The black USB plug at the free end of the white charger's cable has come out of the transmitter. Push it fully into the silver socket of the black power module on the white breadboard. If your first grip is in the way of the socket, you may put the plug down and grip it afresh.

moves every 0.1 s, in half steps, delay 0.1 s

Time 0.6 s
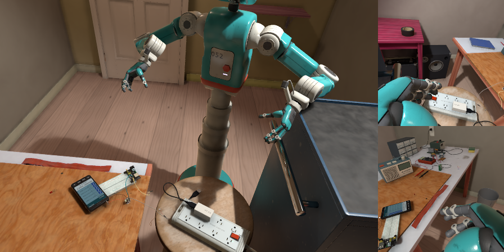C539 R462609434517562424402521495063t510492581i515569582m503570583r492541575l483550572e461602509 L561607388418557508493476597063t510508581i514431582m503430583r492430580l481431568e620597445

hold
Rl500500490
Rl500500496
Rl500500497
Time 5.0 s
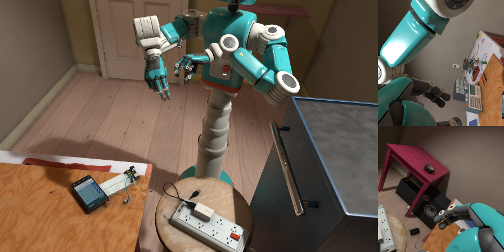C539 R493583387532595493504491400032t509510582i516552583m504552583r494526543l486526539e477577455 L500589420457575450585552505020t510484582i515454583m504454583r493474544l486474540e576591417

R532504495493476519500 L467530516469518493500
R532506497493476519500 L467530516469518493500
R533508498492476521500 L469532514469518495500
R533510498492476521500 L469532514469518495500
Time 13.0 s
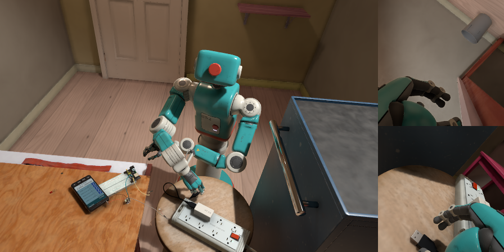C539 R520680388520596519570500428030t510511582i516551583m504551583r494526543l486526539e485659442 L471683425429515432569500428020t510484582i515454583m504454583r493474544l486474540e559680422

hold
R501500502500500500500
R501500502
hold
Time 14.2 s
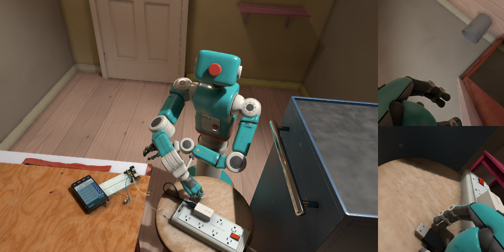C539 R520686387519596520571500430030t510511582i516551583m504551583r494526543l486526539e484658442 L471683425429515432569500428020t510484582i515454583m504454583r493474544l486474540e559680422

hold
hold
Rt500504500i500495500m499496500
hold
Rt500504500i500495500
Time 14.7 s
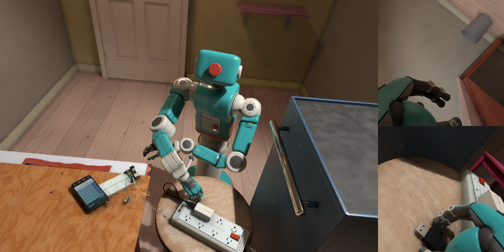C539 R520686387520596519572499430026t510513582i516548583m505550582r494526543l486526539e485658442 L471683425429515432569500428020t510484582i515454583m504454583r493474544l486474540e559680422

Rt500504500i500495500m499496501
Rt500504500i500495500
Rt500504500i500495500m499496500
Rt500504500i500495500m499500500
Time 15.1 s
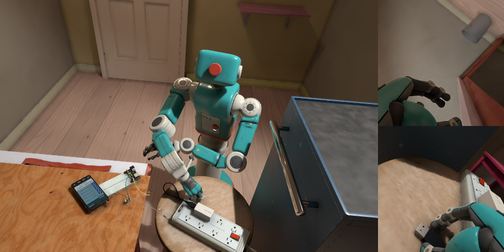C539 R520686387520596519572499430018t510517582i516542583m505549583r494526543l486526539e485658442 L471683425429514432569500428020t510484582i515454583m504454583r493474544l486474540e559680422

R500504506t499500500
Rt500506498i499496498m499496499
Rt501514495i498493497m499492498r500500499l500500499
Rt502519492i498491496m499489497r500500498
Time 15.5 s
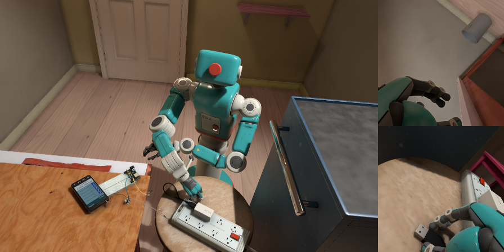C539 R520686387520596519572499430016t510518582i516540583m504549582r494526543l486526539e485658442 L471683425429515432569500428020t510484582i515454583m504454583r493474544l486474540e559680422

Rt502518493m500493499l501500498
Ri498487495m500499501r500500498
hold
R501500504r500500498l500500498
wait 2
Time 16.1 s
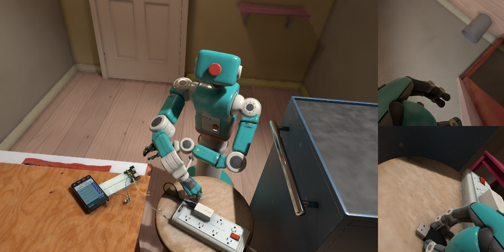C539 R520686387519596520571500430011t510521581i515541583m504543581r494526539l486526536e485658442 L471683425429514432569500428020t510484582i515454583m504454583r493474544l486474540e559680422

Rr500500498l500500498
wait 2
R501478504
R501456504500504500500
R496448501498516499500t502513495i499488495m501500500r499501500l500501500
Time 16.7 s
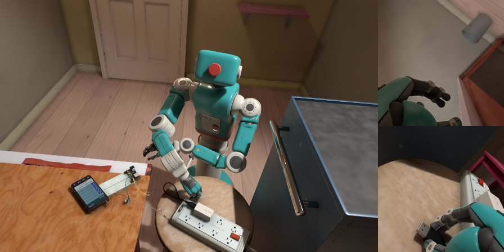C539 R520684387519596520571500430011t509521581i515541583m504543582r494526537l486526534e484658442 L471683425429515432569500428020t510484582i515454583m504454583r493474544l486474540e559680422

R490452501496530499500t502510497i499489496m501501500
R486456502493536498500
R485458500493538498500t503511497m500499500r500501500
R485460500495538497500t504513496m499495498
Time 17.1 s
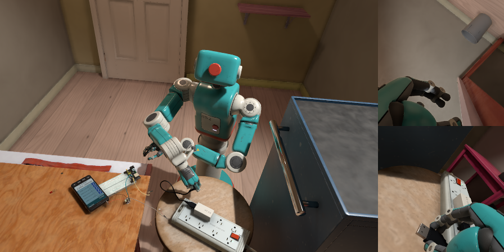C539 R518674387524596512555496416012t508521581i515541583m505545582r493527537l486527534e479655444 L471683425429514432569500428020t510484582i515454583m504454583r493474544l486474540e559680422

R485462500494536495500t504515495i498488496m499494498
R485464500494536495500t504511497i499490497m500498499r500501499
R485464500494538495500i499490496
R484466501494538495500
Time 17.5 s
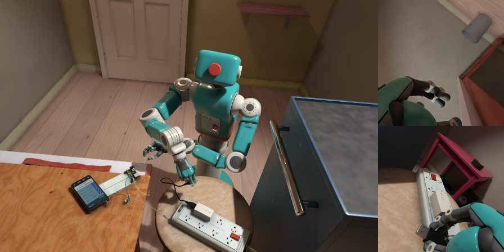C539 R514666386529596501530492405011t509520582i516540583m504543582r493528537l486527534e475653446 L471683425429515432569500428020t510484582i515454583m504454583r493474544l486474540e559680422

R484468503494536495500
R484470503496536495500
R484472501496538493500
R484474501496538493500t505512496
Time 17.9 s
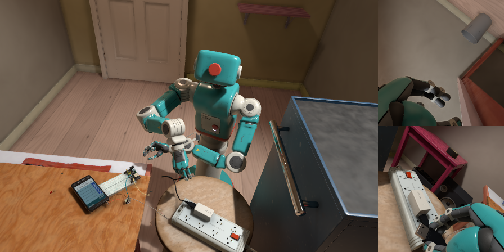C539 R511659385531594489502488401011t509520582i516540583m504543581r493528537l486527534e472651448 L471683425429515432569500428020t510484582i515454583m504454583r493474544l486474540e559680422

R482476503496536493500
R482478503496536493500
R482478503496536493500e496488501
R482480503496538493500
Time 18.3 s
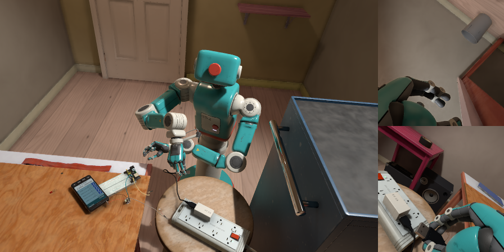C539 R507655385532592477475485404012t510520582i516540583m504543581r493528537l486527534e470649448 L471683425429515432569500428020t510484582i515454583m504454583r493474544l486474540e559680422

R483482505496538493500
R483484505498536492500
R483486505498536492500
R482488503498536492500
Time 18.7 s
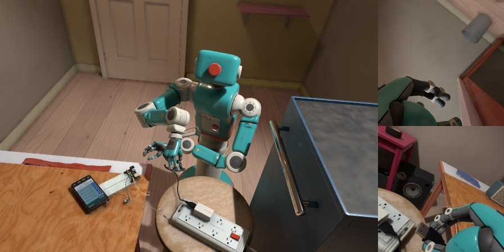C539 R502651385529590467449485415012t510520582i516540583m504543581r493528537l486527534e470647448 L471683425429515432569500428020t510484582i515454583m504454583r493474544l486474540e559680422

R483488505498536492500
R483490505500538494500
R483492507500538494500
R483494507500536492500
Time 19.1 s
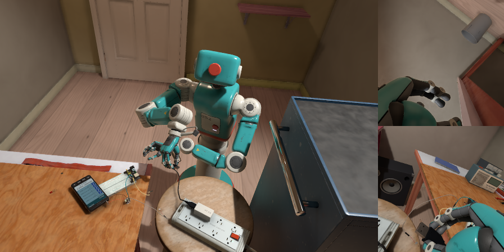C539 R498649386524588459427488433012t510520582i516540583m504543581r493528537l486527534e471646447 L471683425429515432569500428020t510484582i515454583m504454583r493474544l486474540e559680422

R481496508500536492500
R481498508500536494500
R483498507500536494500e510492493
R483498507500538494500e510488493
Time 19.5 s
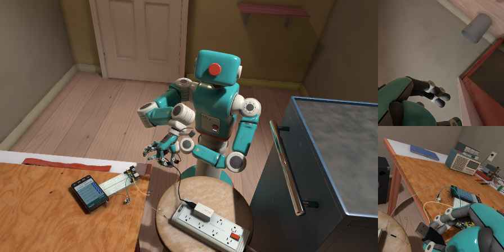C539 R494648387517587453411493455012t510520582i516540583m504543581r493528537l486527534e473645446 L471683425429515432569500428020t510484582i515454583m504454583r493474544l486474540e559680422

R484500509502538493500e507488496
R484502509503536495500e505478496
R484504509503536495500e504474499
R484504511503538495500t505512496i497490496m500499500e506474498
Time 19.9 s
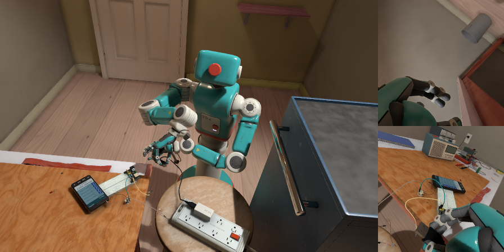C539 R490649388507587451402497480012t510520582i516540583m504543581r493528537l486527534e474642445 L471683425429515432569500428020t510484582i515454583m504454583r493474544l486474540e559680422

R484504511503538495500e508472498
R484504511503538497500e508466500
R484504511503538497500t502507498i500493498m500501500e510464499
R486506510503538497500r500500501e514468498 Le500500500
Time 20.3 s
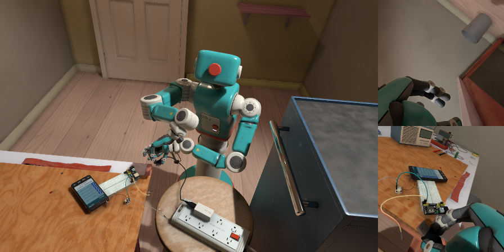C539 R486650390496588452400501509012t512520582i514541583m504543581r493528537l486527534e475635445 L471683425429514432569500428020t510484582i515454583m504454583r493474544l486474540e559680422

R487506512505536496500t501507498e518474497
R487506512505536496500e522472496
R489506512504536499500e525478493
R489506512504538499500e529482491
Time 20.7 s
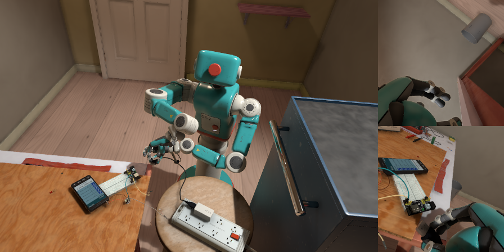C539 R482652392486589457407502535013t512520582i516541583m504544581r493528538l486527534e479628445 L471683425429514432569500428020t510484582i515454583m504454583r493474544l486474540e559680422

R489506512504536499500e529486491
R491504511504530501500e527492492
R494504508504520501500e522498491
R499502504502510499500
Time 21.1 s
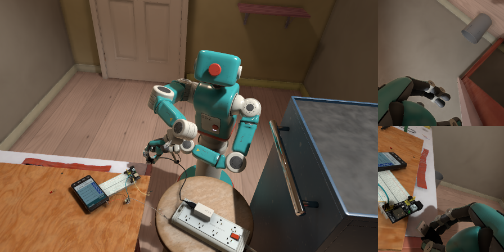C539 R480653394476591465418501557013t511520582i516541583m504544581r493528538l486527534e484625444 L471683425429514432569500428020t510484582i515454583m504454583r493474544l486474540e559680422

R501500504500504500500
hold
hold
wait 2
R501500504t500507498
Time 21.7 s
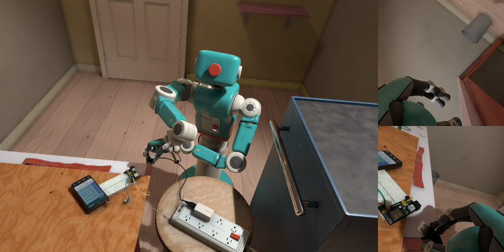C539 R480653394475591466420500559013t511520582i516541583m504544581r493528538l486527534e485625443 L471683425429515432569500428020t510484582i515454583m504454583r493474544l486474540e559680422

hold
hold
R501500504
hold
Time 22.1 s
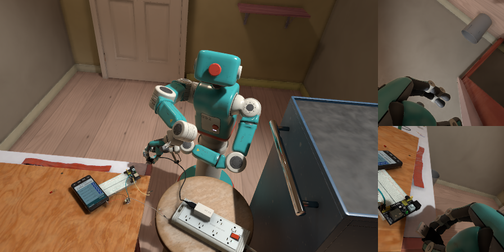C539 R480653394475591466420500559012t510520582i516541583m504544581r493528538l486527534e485625443 L471683425429515432569500428020t510484582i515454583m504454583r493474544l486474540e559680422

R495504506
R490510507499498498500
R483518507503496497500e490500503
R481524506505496494500t503507498
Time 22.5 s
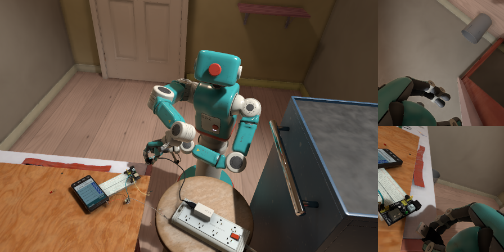C539 R478655394477591466419501559012t510520582i516541583m504544581r493528538l486527534e483625444 L471683425429515432569500428020t510484582i515454583m504454583r493474544l486474540e559680422

R481528506507494494500
R485530505508494491500
R491526505507496494500
R497520505
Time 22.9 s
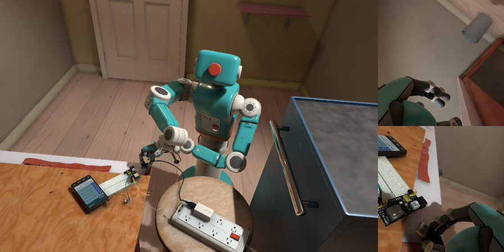C539 R475661395482594470417502556013t510520582i516541583m504544581r493528538l486527534e480626445 L471683425429515432569500428020t510484582i515454583m504454583r493474544l486474540e559680423

R501514504500498500500
R501510504
R501508504
R501508502
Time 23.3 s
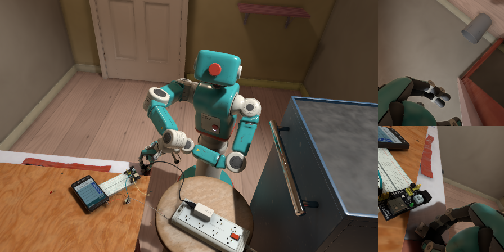C539 R474664395483594470416502555013t511520582i516541583m504544581r493528538l486527534e479628445 L471683425429515432569500428020t510484582i515454583m504454583r493474544l486474540e559680423

R501506502
hold
R501502504t502508498i498492497
Rt502510497i498491497m499499500
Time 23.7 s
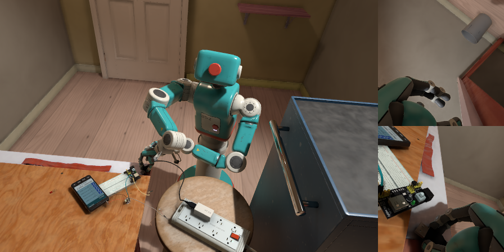C539 R474666395483594470416502555012t511520582i516541583m505544581r493528538l486527534e479629445 L471683425429514432569500428020t510484582i515454583m504454583r493474544l486474540e559680423

Rt502512496i498490496m499498500
Rt503514495i498489496m499498500r500500499
Rt503518492i498487494m500496499
Rt504523489i498484493m500494498
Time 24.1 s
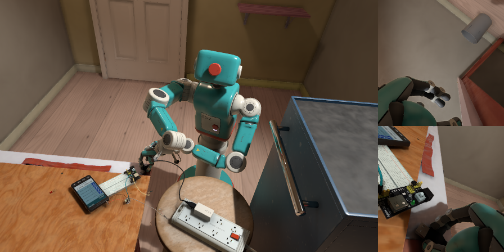C539 R474666395483594470416502555011t511520582i515541583m504543581r494528537l486527534e479629445 L471683425429515432569500428020t510484582i515454583m504454583r493474544l486474540e559680423

hold
Rt503523489i498482492m500493498
hold
hold
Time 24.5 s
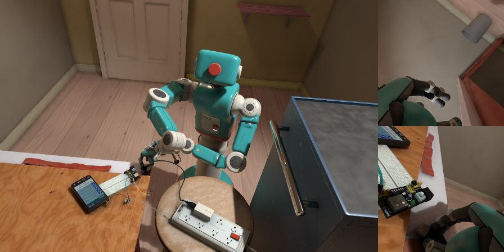C539 R474666395483594470416502555010t511521581i516541583m504542581r494528537l486527534e479629445 L471683425429515432569500428020t510484582i515454583m504454583r493474544l486474540e559680423

hold
hold
R502494501498500501500
R502486501497502503500
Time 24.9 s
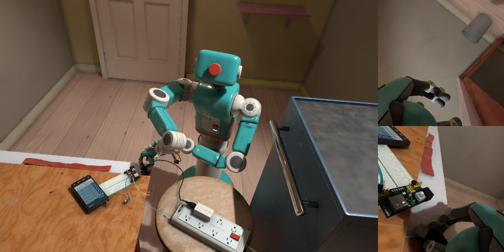C539 R474666395483594470416502555010t509521581i517540583m505542581r494528537l486527534e479629445 L471683425429515432569500428020t510484582i515454583m504454583r493474544l486474540e559680422

R503480497488504510500t505520491i496486494m499494498
R507478494480506516500t506517494i496487495m499495499
R509482489477508520500m499495498
R509486483477508520500m499496498
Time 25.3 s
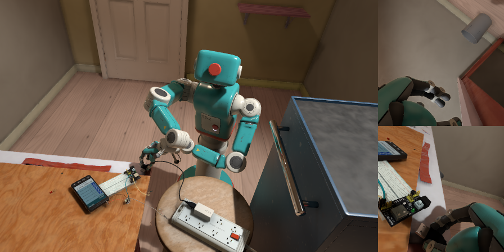C539 R475662393474589462418501557011t510520582i514541583m504542582r494528537l486527534e480628444 L471683425429514432569500428020t510484582i515454583m504454583r493474544l486474540e559680422

R510492478480506516500t503517493
R510498476485504513500
R509500481490504507500
R507500488
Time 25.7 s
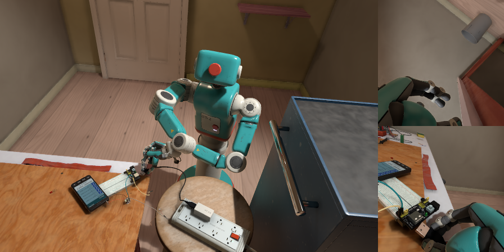C539 R476660388463579452421500561011t511520582i514541583m504542581r494528537l486527534e485629442 L471683425429515432569500428020t510484582i515454583m504454583r493474544l486474540e559680423

R503498495
Rt501517493m500497499
hold
hold
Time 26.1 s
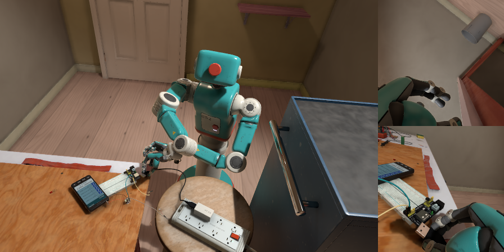C539 R477660386462579451421500561011t510521582i514541583m504542581r494528537l486527534e488630441 L471683425429514432569500428020t510484582i515454583m504454583r493474544l486474540e559680423

hold
hold
R496500501501500498500
R491502498503500495500
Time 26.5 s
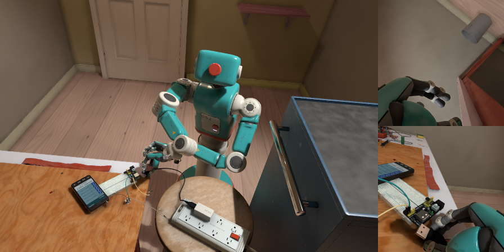C539 R477660386462579451421500561011t509521582i514541583m504543582r494528537l486527534e488630441 L471683425429515432569500428020t510484582i515454583m504454583r493474544l486474540e559680423

R491502497503498495500
R491502498503498495500
R493500504503500495500
R493498511503502495500
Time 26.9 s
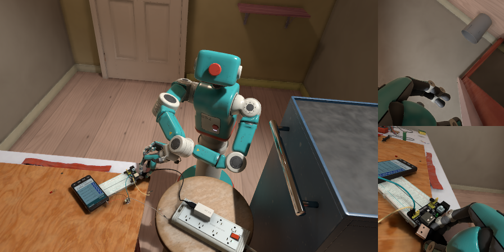C539 R475661385466581453421502561011t509521582i514541583m504543582r494528537l486527534e488631440 L471683425429515432569500428020t510484582i515454583m504454583r493474544l486474540e559680423

R492498515503504495500
R494498514503504495500
R494498514503502497500
R494498514503502497500
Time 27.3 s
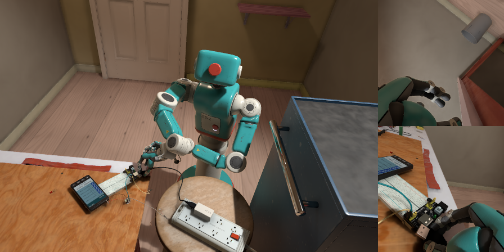C539 R473661386468584455422503563011t508521582i514540583m504543582r494528537l486527534e486630441 L471683425429515432569500428020t510484582i515454583m504454583r493474544l486474540e559680423

R493498512503502495500
R493498512503504495500
R491498513505504496500t505517493
R491498513505502496500
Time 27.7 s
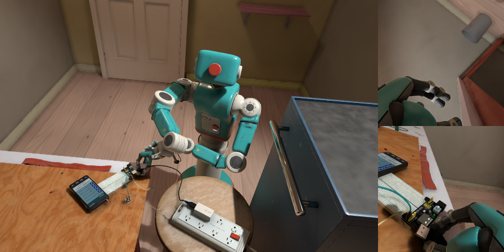C539 R472661389469586458424504564011t508520582i514540583m504543582r494528537l486527534e484630442 L471683425429515432569500428020t510484582i515454583m504454583r493474544l486474540e559680423

R493498512503502495500
R493498512503502495500
R491498513503504495500
R491498513503504495500
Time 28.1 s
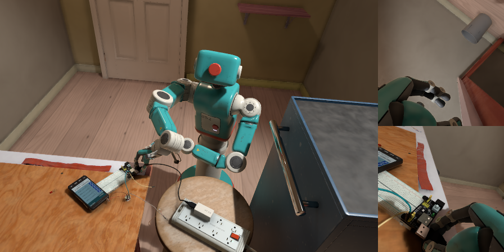C539 R470661390472588461425505566011t509520582i514540583m504543582r494528537l486527534e483629443 L471683425429515432569500428020t510484582i515454583m504454583r493474544l486474540e559680423

R493498512503502497500
R493498512503502497500
R493498511503504495500
R491498511503504495500
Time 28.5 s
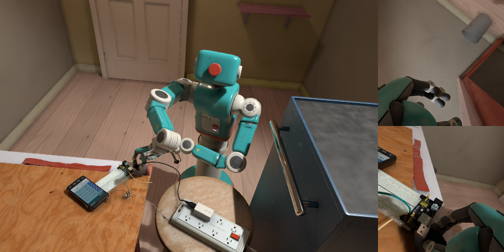C539 R468661392474589464426506567011t510520582i514540583m504543582r494528537l486527534e481629444 L471683425429515432569500428020t510484582i515454583m504454583r493474544l486474540e559680423

R491498513503502495500t503516494
R493498512503502495500
R496498507
hold
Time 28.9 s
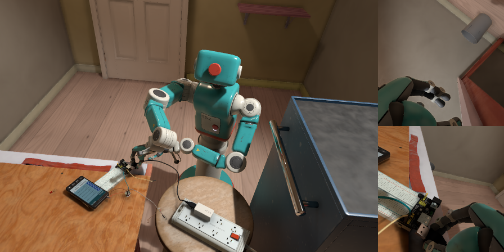C539 R466660394476591466428507569011t509520582i514540583m504543582r494528537l486527534e479629444 L471683425429515432569500428020t510484582i515454583m504454583r493474544l486474540e559680423

R501500504
hold
hold
hold
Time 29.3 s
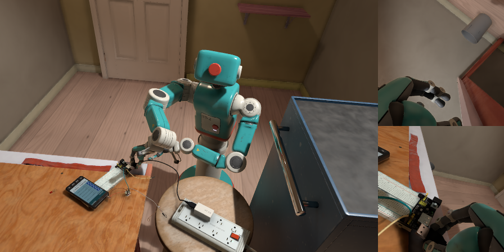C539 R466661394476591466428507569011t509520582i514540583m504543582r494528537l486527534e479629444 L471683425429515432569500428020t510484582i515454583m504454583r493474544l486474540e559680423

R505498509 L504488501498500501500
R508498512500498500500 L508478500
R509498516501494502500 L509466495496498501500
R508498520502490501500e487488512 L512454492494498502500
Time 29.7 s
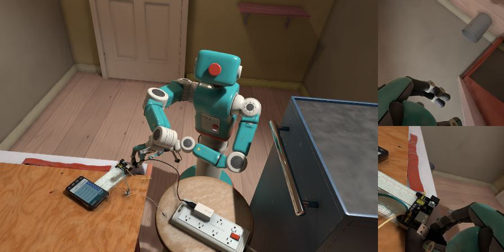C539 R467660395477591466427507568011t509520582i514540583m504543582r494528537l486527534e478629445 L472680425429514431569500428020t510484582i515454583m504454583r493474544l486474540e559679421

R500498521502486501500e486480515 L513450488490496501500
R491498517502484501500 L512452486488494502500
R487498512502488501500 L511454482486492502500
R490500507 L510458476484492503500
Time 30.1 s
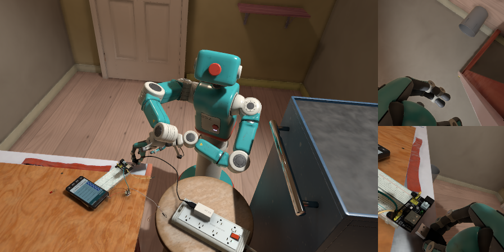C539 R466660398479591465421505561011t509520582i514540583m504542582r494528537l486527534e474625449 L474670422431508428572495431020t510484582i515454583m504454583r493474544l486474540e560674417

R495500504 L508460470485492505500
L507464467487494504500
L506472471
L506482477496498501500
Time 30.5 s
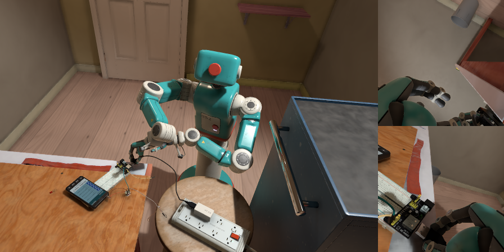C539 R465660398479592466420504560011t509520582i514540583m504542581r494528537l486527534e473625450 L476662415434499425575490435020t510484582i515454583m504454583r493474544l486474540e560669414

L503492489
L501496498
hold
hold
R501498502
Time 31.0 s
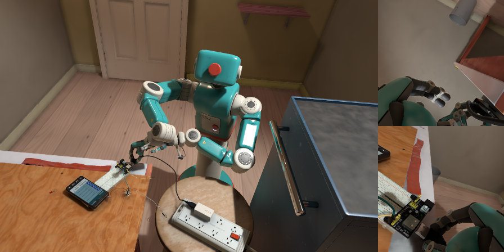C539 R465660398479591466420504560011t509520582i514540583m504542581r494528537l486527534e473625450 L476660413435498424576490435020t510484582i515454583m504454583r493474544l486474540e561667412

R499498498499498498500
hold
R500500500
R500500500
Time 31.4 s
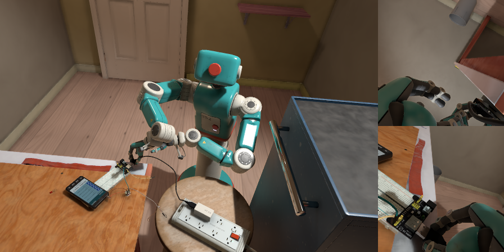C539 R464660398480592465420505559011t509520582i514540583m504542581r494528537l486527534e473625450 L476660413435498424576490435020t510484582i515454583m504454583r493474544l486474540e561667412

hold
R499500502
hold
R499502504
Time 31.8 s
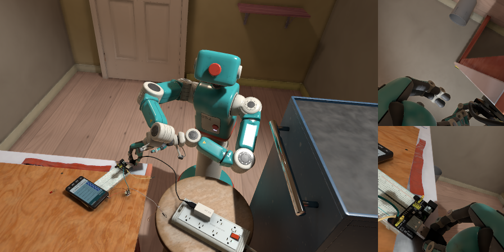C539 R464661397480592465419505559011t509520582i514540583m504542581r494528537l486527534e473625449 L476660413435498424576490435020t510484582i515454583m504454583r493474544l486474540e561667412

hold
R501500502504502499500
R500498500507504496500
R500496500507504496500
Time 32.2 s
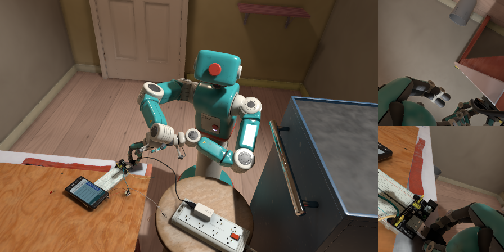C539 R464661397480592467420504560011t509520582i514540583m504542581r494528537l486527534e473626449 L476660413435498424576490435020t510484582i515454583m504454583r493474544l486474540e561667412

R501496502507504496500
R501496502508504493500
R502496499508504493500
R502498499509504495500
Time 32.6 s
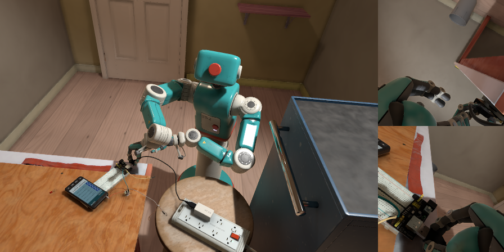C539 R464660397483595473422504563011t509520582i514540583m504542582r494528537l486527534e476626447 L476660413435498424576490435020t510484582i515454583m504454583r493474544l486474540e561667412

R501498502509504495500
R501498502507504496500
R501498502507504496500
Rt502516494
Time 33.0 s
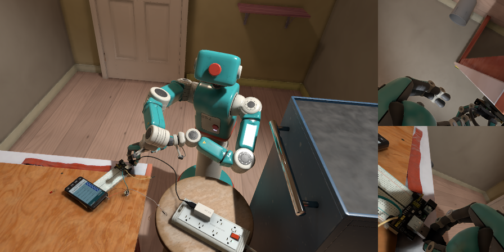C539 R464660396486597480424503565011t509520582i514540583m504542582r494528537l486527534e480628444 L476660413435498424576490435020t510484582i515454583m504454583r493474544l486474540e561667412

hold
hold
R502498506
L500498500
